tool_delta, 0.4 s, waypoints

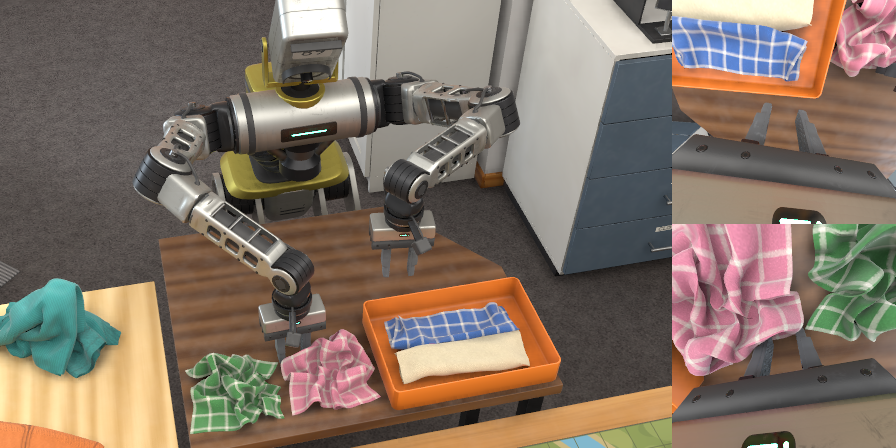R -49 1351 1135, 0 100 0, -96 0 -28, 32. L 142 1239 1246, 0 100 0, -99 0 -10, 35. Base. Camera 2164, 1 67 74, 100 -2 0

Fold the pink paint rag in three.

R472502503500499500500 L500500500 B500500500
